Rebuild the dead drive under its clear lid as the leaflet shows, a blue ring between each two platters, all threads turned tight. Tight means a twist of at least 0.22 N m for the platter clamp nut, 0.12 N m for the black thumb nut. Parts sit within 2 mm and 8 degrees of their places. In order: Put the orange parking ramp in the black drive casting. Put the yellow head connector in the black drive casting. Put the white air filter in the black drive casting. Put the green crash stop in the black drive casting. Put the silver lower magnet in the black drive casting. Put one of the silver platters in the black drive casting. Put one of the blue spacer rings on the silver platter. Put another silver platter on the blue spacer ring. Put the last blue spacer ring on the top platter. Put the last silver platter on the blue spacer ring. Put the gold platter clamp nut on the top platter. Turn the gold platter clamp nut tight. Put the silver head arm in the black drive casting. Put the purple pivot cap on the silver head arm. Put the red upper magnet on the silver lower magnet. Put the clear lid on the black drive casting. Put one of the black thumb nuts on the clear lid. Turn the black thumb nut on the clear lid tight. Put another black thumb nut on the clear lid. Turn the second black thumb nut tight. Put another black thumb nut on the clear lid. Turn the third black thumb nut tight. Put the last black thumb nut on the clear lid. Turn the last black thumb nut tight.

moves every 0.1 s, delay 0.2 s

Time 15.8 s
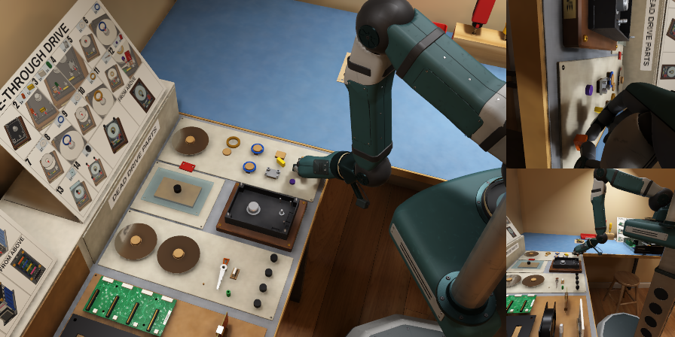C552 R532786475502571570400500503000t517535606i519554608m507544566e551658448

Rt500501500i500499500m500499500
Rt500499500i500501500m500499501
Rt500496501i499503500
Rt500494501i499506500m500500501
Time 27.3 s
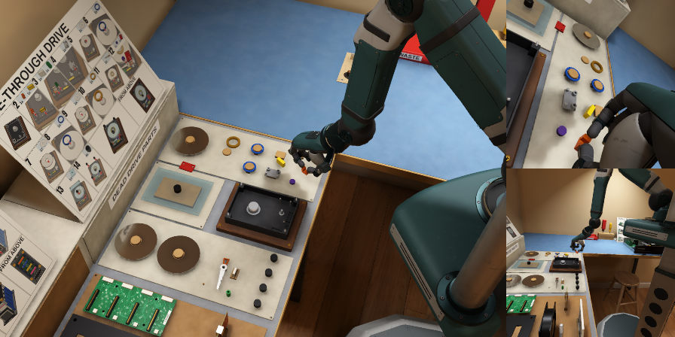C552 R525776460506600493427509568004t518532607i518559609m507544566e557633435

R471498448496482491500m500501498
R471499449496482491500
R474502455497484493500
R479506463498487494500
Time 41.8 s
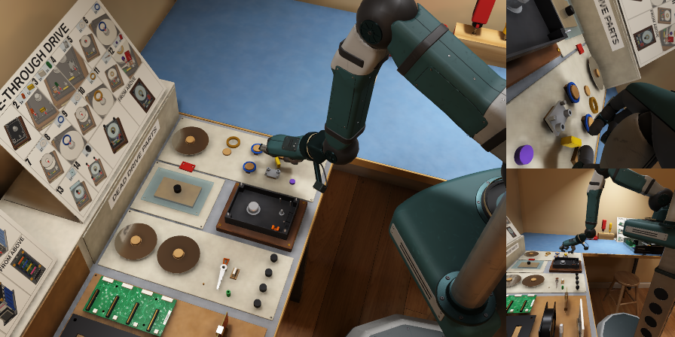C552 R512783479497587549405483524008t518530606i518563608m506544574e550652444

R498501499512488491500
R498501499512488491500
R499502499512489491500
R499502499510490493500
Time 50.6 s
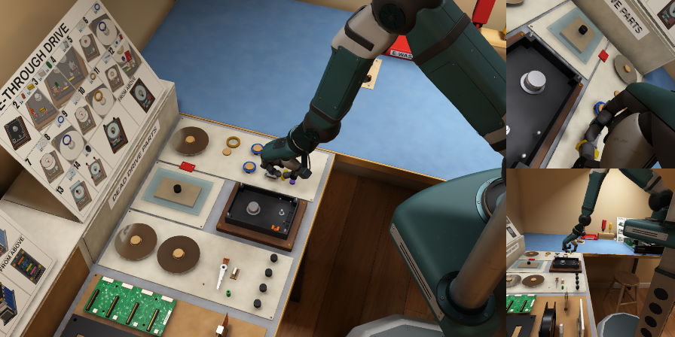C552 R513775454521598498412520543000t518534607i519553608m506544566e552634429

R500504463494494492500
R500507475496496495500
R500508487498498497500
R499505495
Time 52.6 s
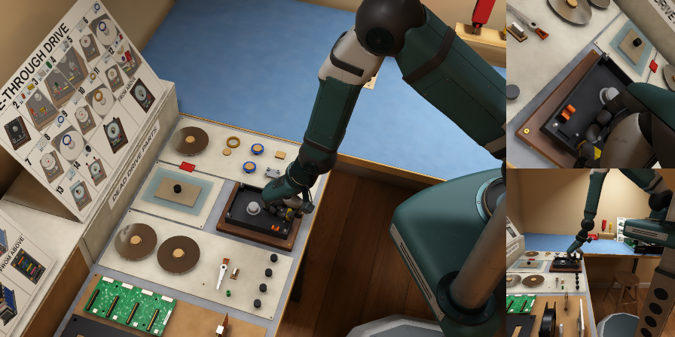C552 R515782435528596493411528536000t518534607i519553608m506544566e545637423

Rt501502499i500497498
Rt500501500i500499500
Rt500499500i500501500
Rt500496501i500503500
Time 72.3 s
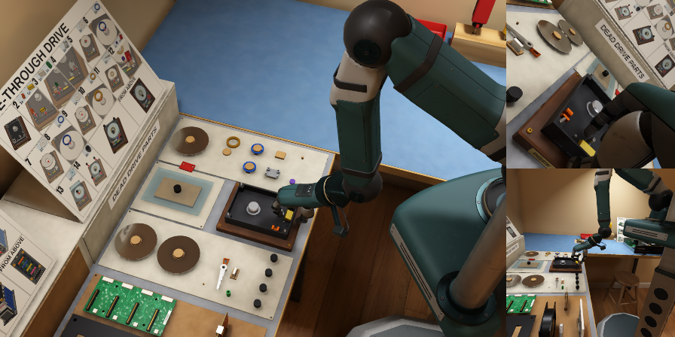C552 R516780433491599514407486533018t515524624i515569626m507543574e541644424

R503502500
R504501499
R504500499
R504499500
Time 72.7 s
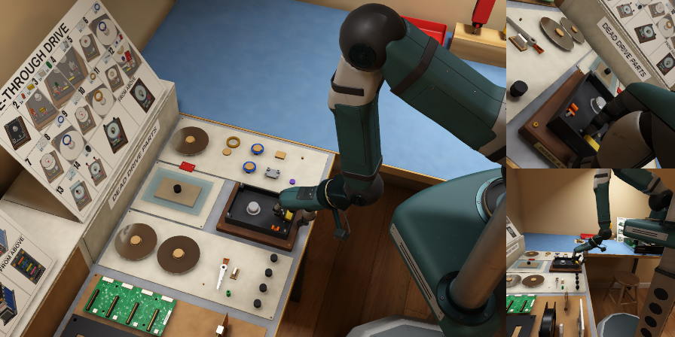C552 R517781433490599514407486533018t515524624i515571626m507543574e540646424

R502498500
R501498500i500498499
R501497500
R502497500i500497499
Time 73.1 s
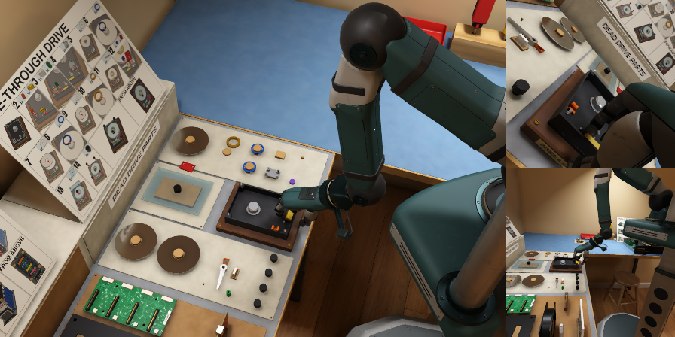C552 R518781432491599514407486533018t515524624i515570626m507543574e541645424

R502497500i500497500
R502497500
R502498500
R503498499i500496499
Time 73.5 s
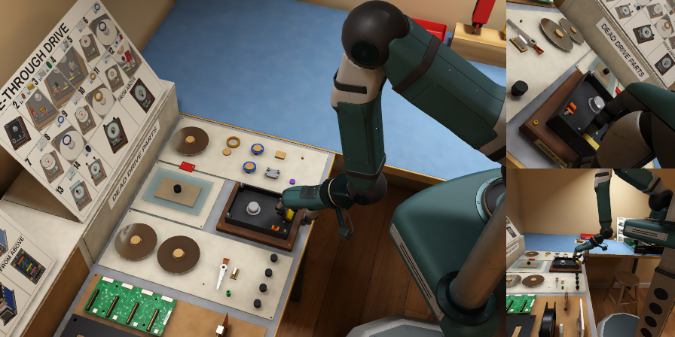C552 R519780432491599514407486533018t515524624i515571626m507543574e541644424

R503498499
R503499499i501495499
R503499499
Ri501497500
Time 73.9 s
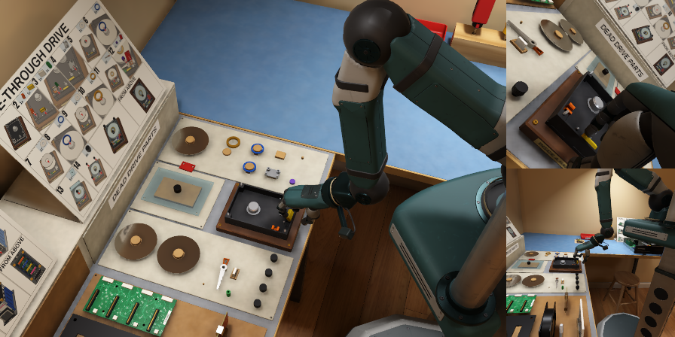C552 R519779432490599514407486533018t515524624i515569625m507543574e542643424

hold
hold
hold
R502500500i500495499
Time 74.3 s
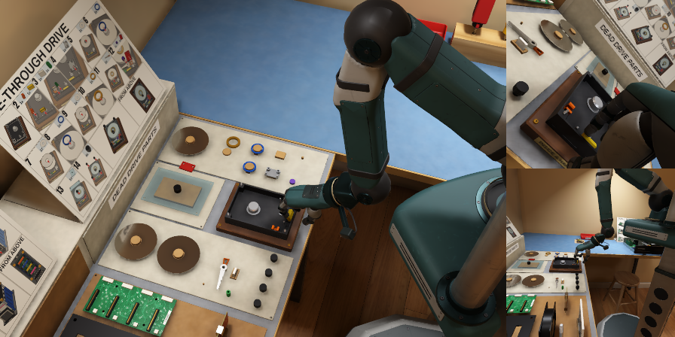C552 R520779432490599514407486533018t515524624i515570626m507543574e542643424

R503499499500500500500
R503499499
R503499499
R503500500
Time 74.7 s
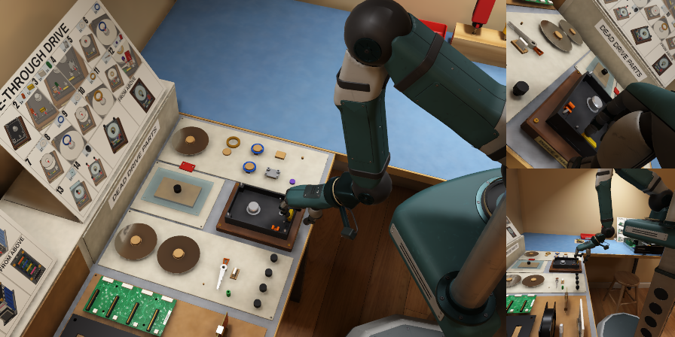C552 R521778432490598514407486533018t515524624i515570625m507543574e542643424

R503500501
R503501502i501496500
R503501503500501500500
R502501503
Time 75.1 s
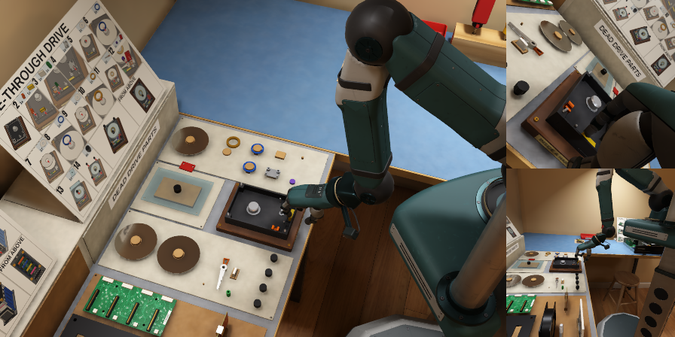C552 R521778432490598515407486533017t515524624i515569625m507543574e542642424

R502501504500501499500
hold
hold
Ri499498500
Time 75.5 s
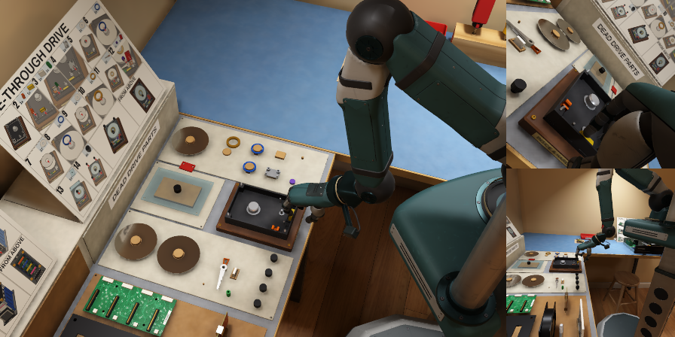C552 R522777433490598515407486534017t515524624i515568626m507543574e543642425

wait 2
R502502502i499499499
R502502503500501500500
R502502503
R502501503
R502501504500501499500i500499500
R502501504
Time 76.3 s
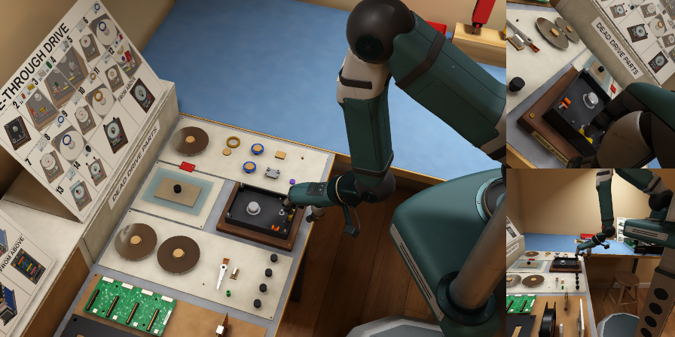C552 R522778433490598515407485535017t515524624i515569625m507543574e543642425

hold
hold
hold
R501500501
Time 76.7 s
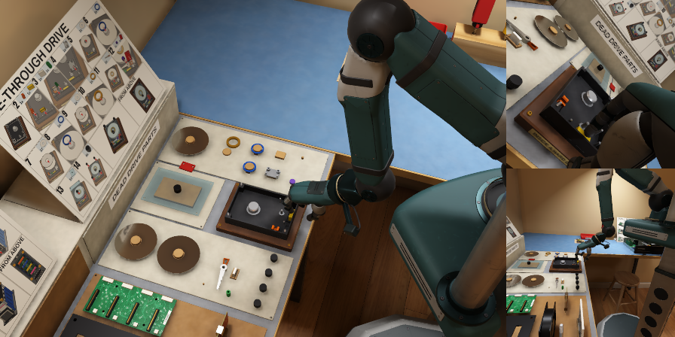C552 R522777434491598515408486535018t515524624i515569625m507543574e543642426

R500499500
R499498500
R498497500500500500500
R495498501i500500501
R493499502i500501500
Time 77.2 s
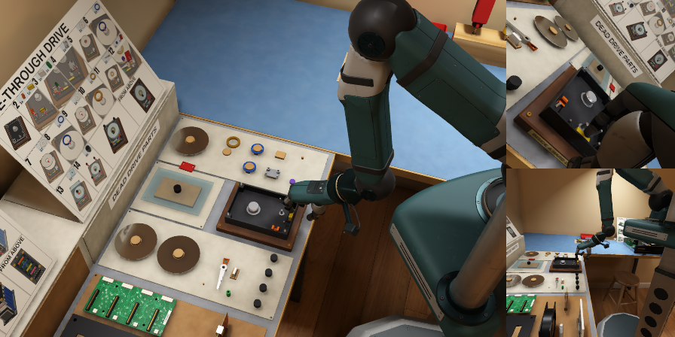C552 R522777434491598515408486535017t515524624i515568625m507543574e544641425

R494500501
R497500500500500500500
hold
hold
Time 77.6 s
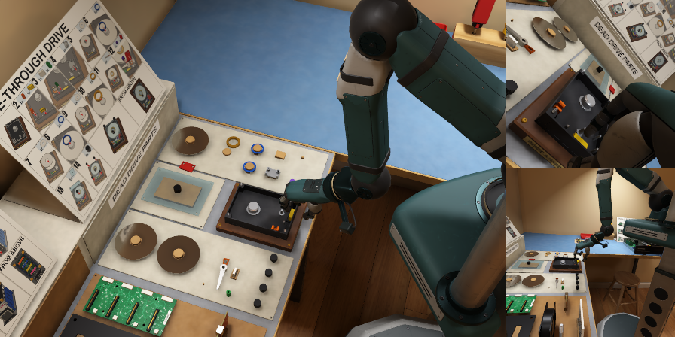C552 R520777434491598515407486535018t515524624i515569625m507543574e544641425

R499499500499500498500t500505500i500496500
R498499500498499495500
R497499501498499494500t500505500i500496500
R497499501497499494500t500504500i500496500
R497499500497499494500t500502500i500499500
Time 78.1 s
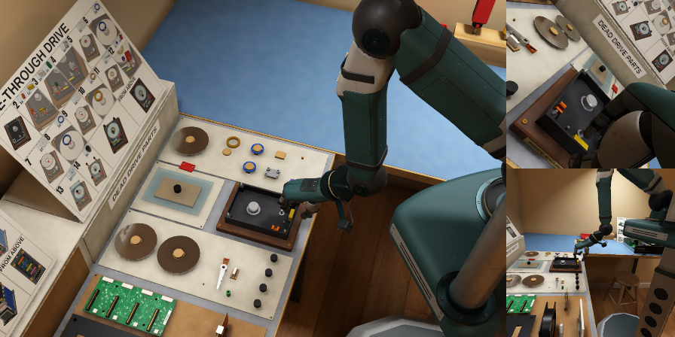C552 R519776434496599513407492535011t515528624i515565625m507543574e545638424

R496498500497499495500t501506499i501495499m500500498
R497498500497499495500t500501500i500498500m499500500
R497499501497500494500t500504499i500495499m500500499
R497500501498499495500t499500500i500501500m500500501
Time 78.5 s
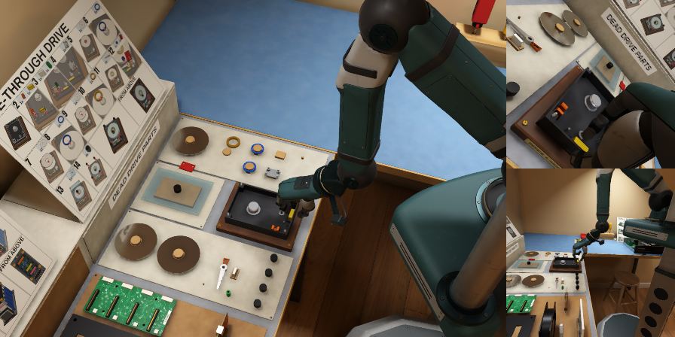C552 R518776434504600509406500534005t516533624i516561625m506543573e547635422

R498502500498499496500t500505499i500497499m500500499
R499504500t499500500i500500501m500500501
R500507500t500504499i500496499m500500498
R500508500t500496501i500502501m500500501
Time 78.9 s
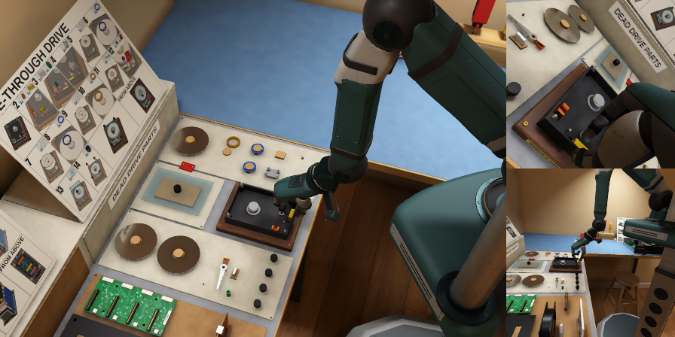C552 R518777434509599506406507533001t515535623i516560625m506543573e547634422

R500508500
Ri499503501
hold
hold
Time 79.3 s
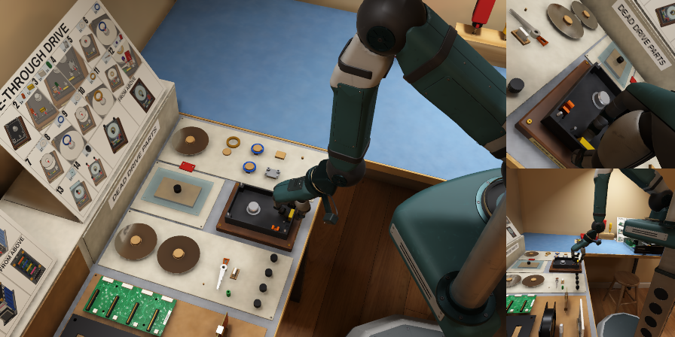C552 R518780434509599506406507533005t515532624i516561625m506543574e545637423

hold
hold
Rt500506500i501494500
hold
Ri501494500
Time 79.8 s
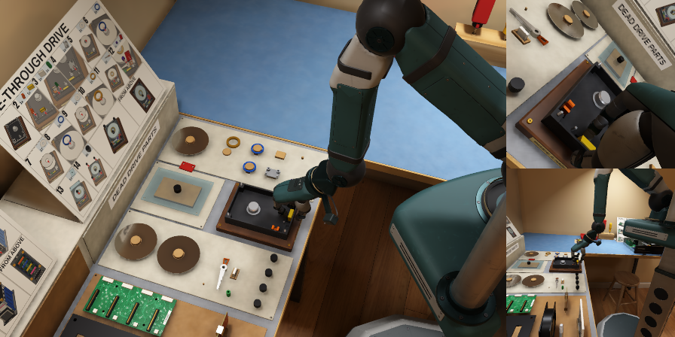C552 R518780434509599506406507533006t515532624i515562626m506543574e545637423

Rt500501500i500497499
Rt500504499i501494498m500500499
Rt500507498i501492497m500500497
hold
R501498500t500507498i501492498m500500497
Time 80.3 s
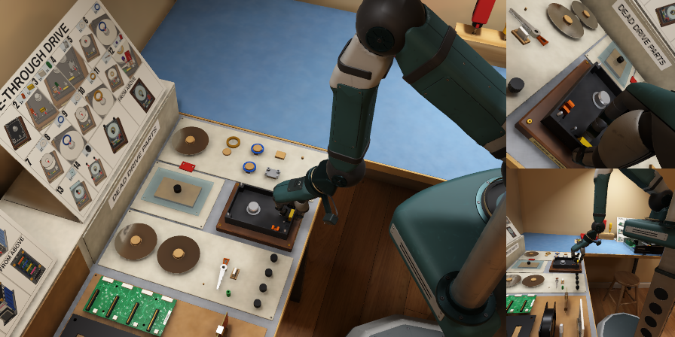C552 R517780434509599506406507533000t515536625i516558626m506544573e545637423

R501496500t501507498m500500497
R501495500m500500497
R500495500i502491497m500500497
R500495500m500500497
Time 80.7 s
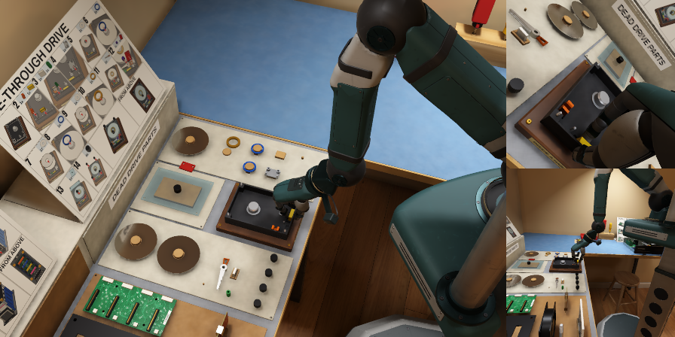C552 R518779434509599506406507533000t515537625i516558626m507544569e546636423

R500494500m500500497
R500494500t500507498m500500497
R500495500m500501498
R500494500
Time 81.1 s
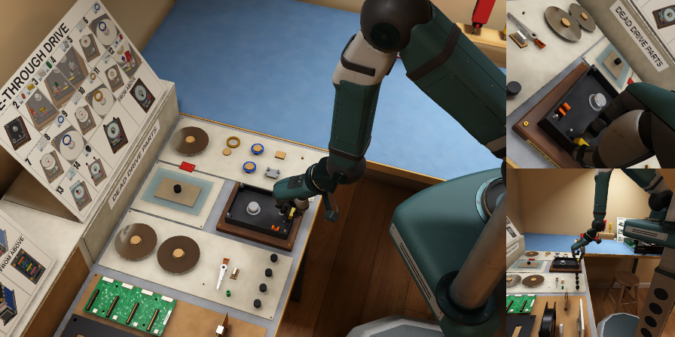C552 R517777434509599506406507533000t516537624i517557626m507544566e547634422

R500492500
R500491500t501506498
R500493500
hold
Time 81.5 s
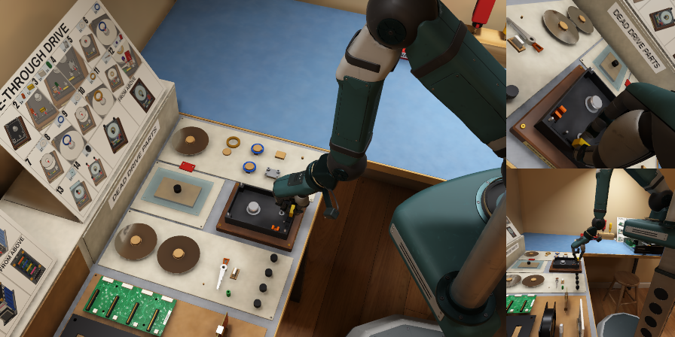C552 R517774434509599506406507533000t515538624i517557626m507545565e549632421

hold
hold
R501497501500501500500
R502494504
R504493512499504499500
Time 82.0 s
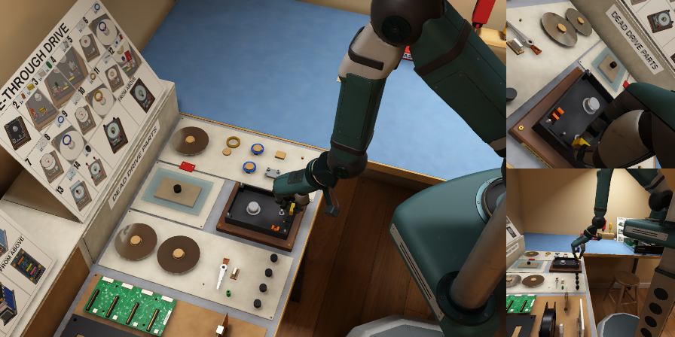C552 R517773434509599506406507533000t515538624i517557626m507545565e550630421

R507494521499507499500
R508498528499509499500
R509502530499509499500
R508503524499507499500
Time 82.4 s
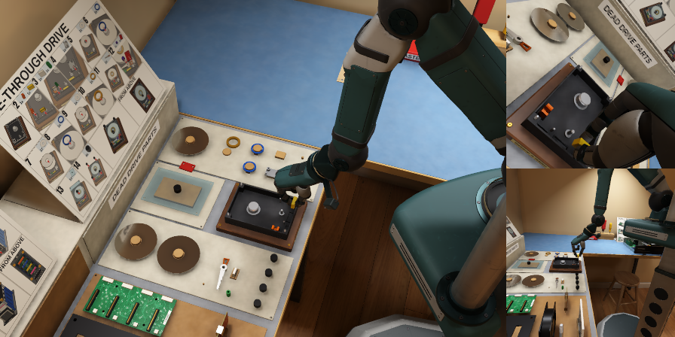C552 R519770440510599504408508539000t515538624i517557626m507545565e554628424

R506502518500505500500
R506503517500505500500
R507506521499506499500
R509511527499508499500
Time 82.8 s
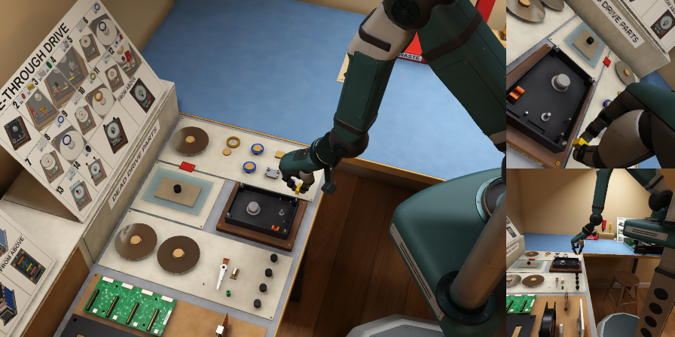C552 R522772449512599502413509548000t515538624i517557626m507545565e556630429

R510515530499509499500
R509517529499509500500
R509518526499508500500
R508516520500505499500t502506499i500493498
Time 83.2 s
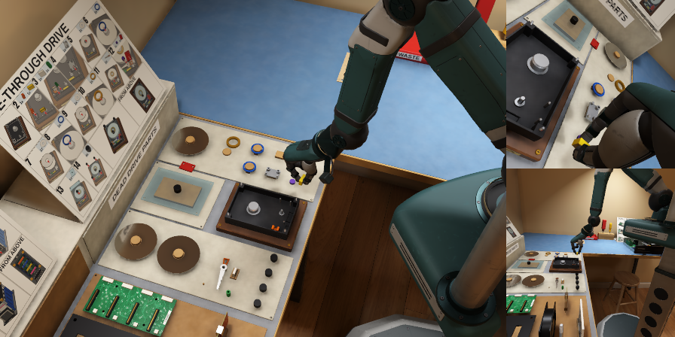C552 R525776459513599499419511557000t515538624i517557626m507545565e557635437

R506513515500503499500
R503509508500502500500
R501506503
R501505501
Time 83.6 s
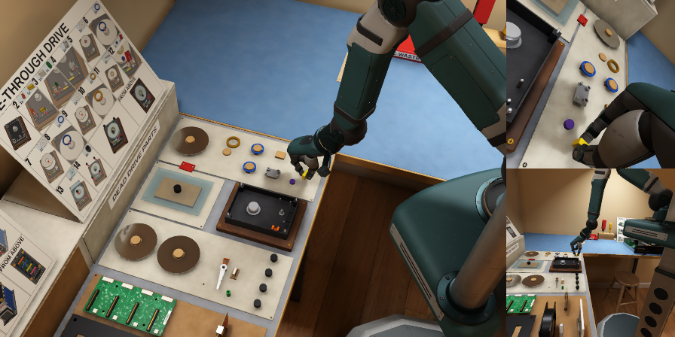C552 R528783467513599497423512563000t516538625i516557626m507545565e557640442

R501506500
hold
hold
R500500500
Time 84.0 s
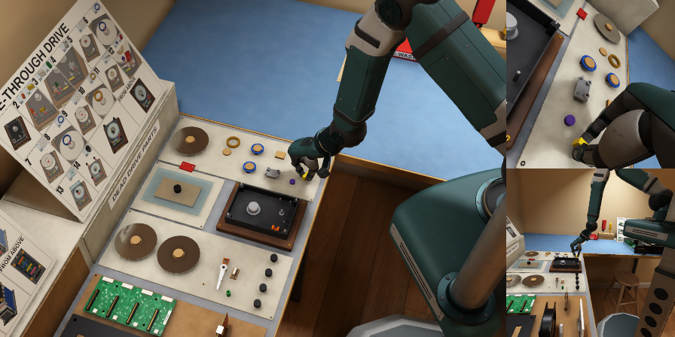C552 R528785467513599497423512563000t516538625i516556626m507545565e556642443

hold
Rt501505498i501495498
Rt500502499i500498499
Rt500499500i500501500
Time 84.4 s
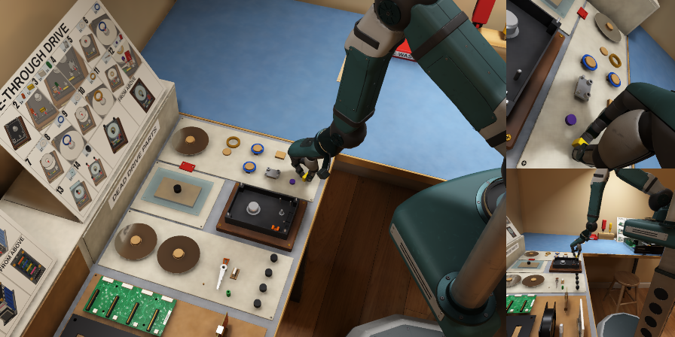C552 R528785467513599497423512563000t516537625i516556626m507545565e556642443

Rt500497500i500503500
Rt500495500i499505500
Rt500491500i499510500m500500502
Rt500493500i499509500m500499507
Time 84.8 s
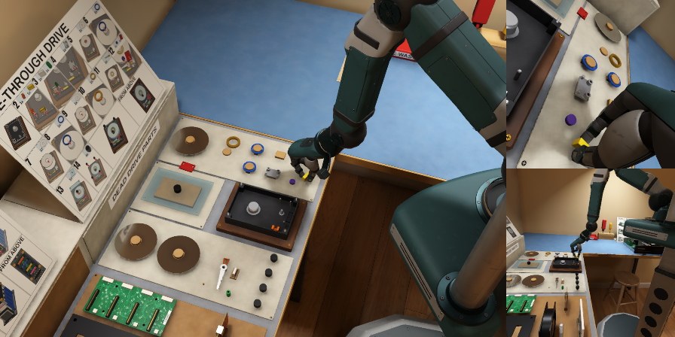C552 R528785467513599497423512563002t516534625i516559626m507545565e556642443

Ri499508500
Ri499506500m500501504
Rm500500502
R500500500t499500500i500503500m500500502
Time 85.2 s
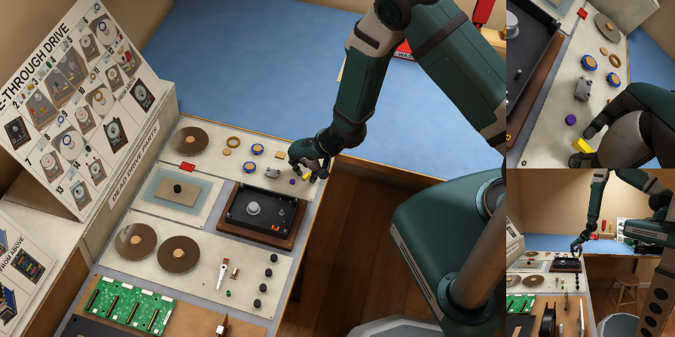C552 R528785467513599497423512563013t516528624i515567625m507544571e556642443

R500494500i500501500
R500487501t500501500m499500502
R500481500i500497500
R501480500
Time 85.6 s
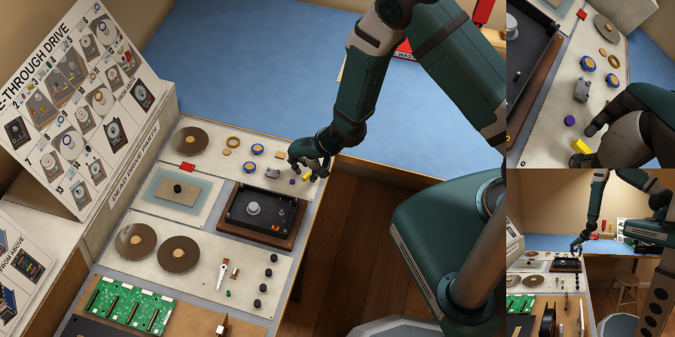C552 R528782467513599497423512563014t515528625i515569625m506544573e557640442

R501487500i500497500
hold
hold
hold
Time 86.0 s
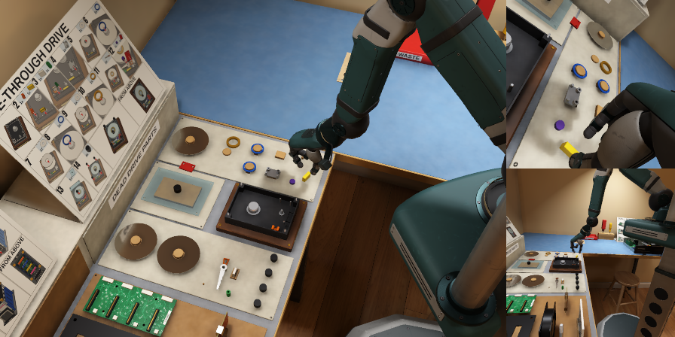C552 R528777467513599497423512563012t515528624i515566625m506544574e559635440

Rt500499500i500501501
Rt500490501i499511502
Rt499476502i499525502
Rt500468500i500533498
Rt500470497i501527496
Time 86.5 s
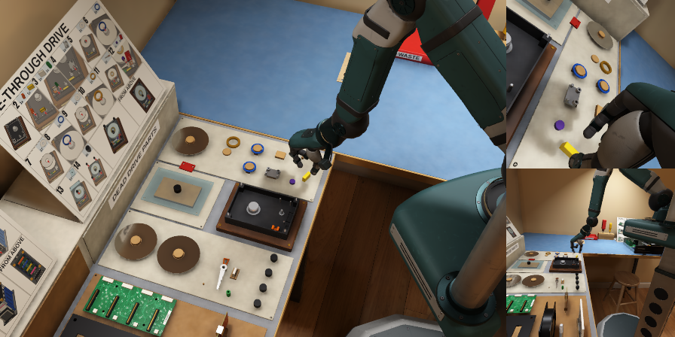C552 R528777467513599497423512563020t515523625i515573627m506544574e559635440

Rt501480496
hold
Rt500496499
hold
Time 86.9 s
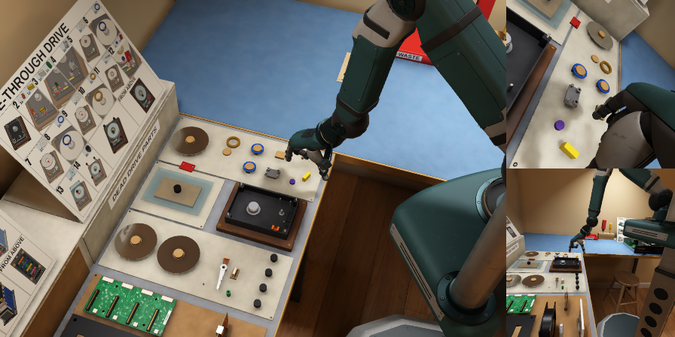C552 R528777467513599497423512563069t515490623i515604624m506544574e559635440

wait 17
R500500499502499501500t500504501i500496501
R499500499503498502500t500516501i500484500
R499500499504497502500t500516499i500484498
R500500499505497502500t500513496i500487493
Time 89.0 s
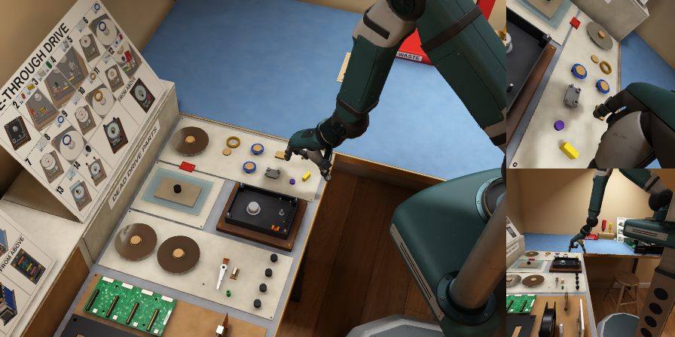C552 R528777467512599498423510563068t515490623i515602625m506544574e559636440

R500501499505497502500t500510490i500487483
R500501499505497502500t501511485i501489486
R500502499504497502500t501511487i501491491
R500503498504498502500t501512492i501491498
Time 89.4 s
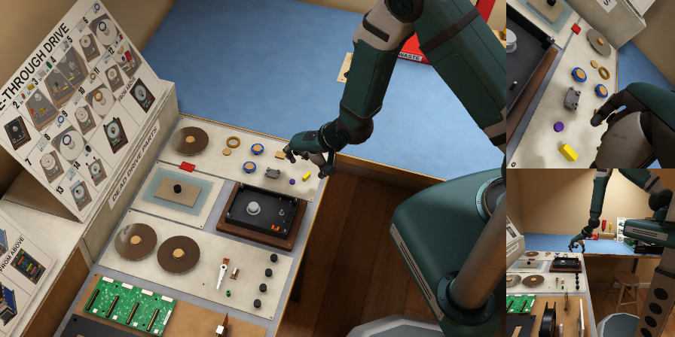C552 R528777467509599505420504560037t515509617i515579613m506544574e558637440

R500505499t501510497i502488500
R500506500t501512499i501495500
R500506500t501508499i501495499
R500506500
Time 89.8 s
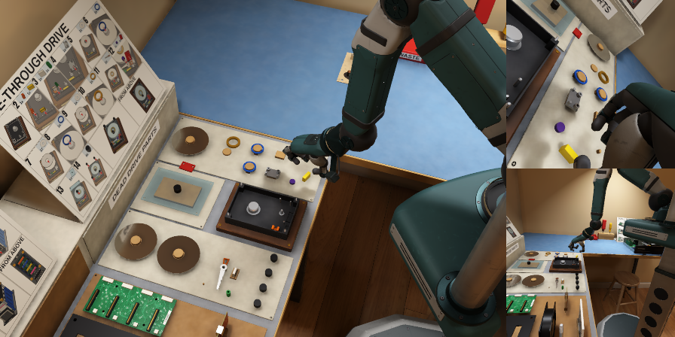C552 R527779467507599510418500558018t517523607i517567608m506544574e557639441

R500506500t499493499i500496499
R500506500t499495500i500495499m501500497
R500506500t500501500i500499500m500499500
R500506500t501503500m500500501
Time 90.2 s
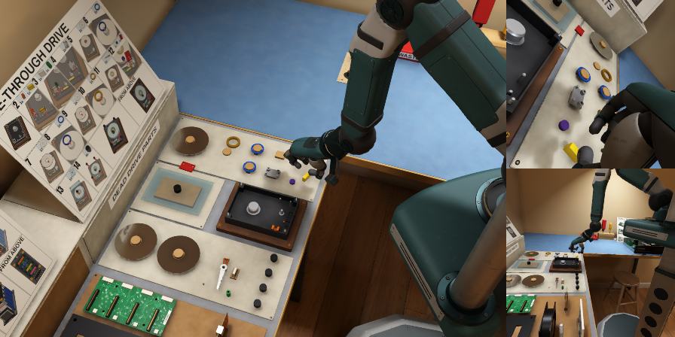C552 R527781467507599510418500558013t517526606i518564607m506544574e556641442

R500506500t501504500m500500502
R500506500t500500499i500499500
R500506500t500502499i500497499m500500497
R500506500t500501500i500499500m499500500
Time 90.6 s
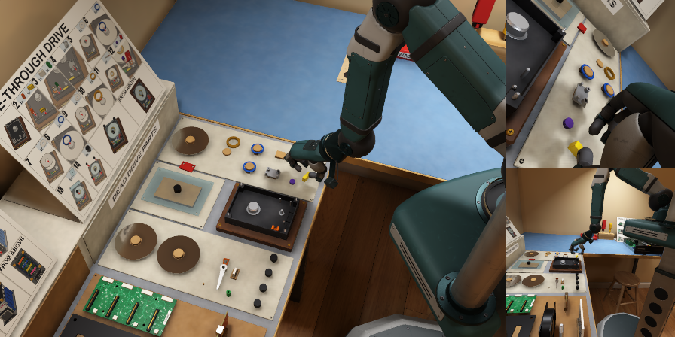C552 R527784467507599510418500558010t517528606i518563607m506544574e555644443

R500506500t500503500i500498500m500500499
R500506500t500501501i500502501m500500502
hold
hold
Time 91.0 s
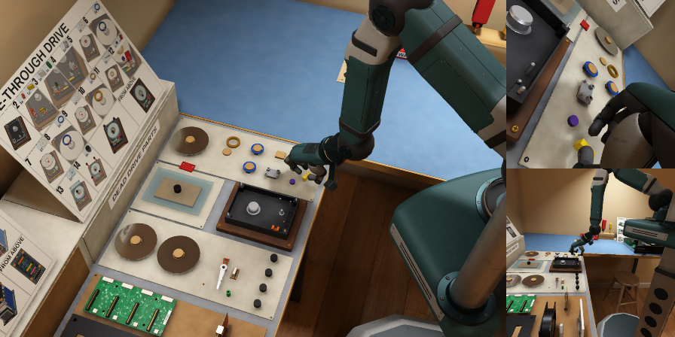C552 R527786467507599510418500558007t517530606i518561607m506543573e554646444

hold
Rt500505500i500495500
hold
Ri500495500
Rt500502500i501495500
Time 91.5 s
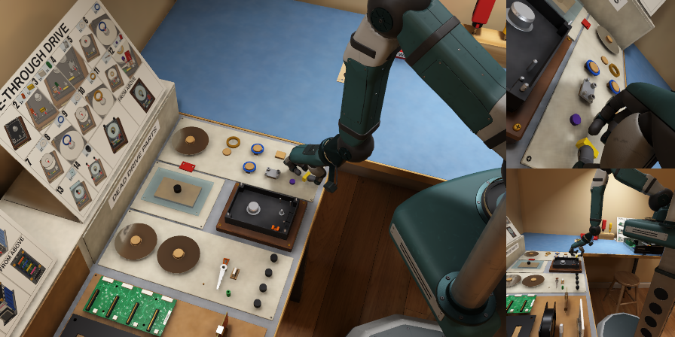C552 R527787467507599510418500558005t517533607i518561608m506543574e554646444

Ri501495500
Rt500501500i501495500
Rt500502500i500495500
Rt501499499i500499499
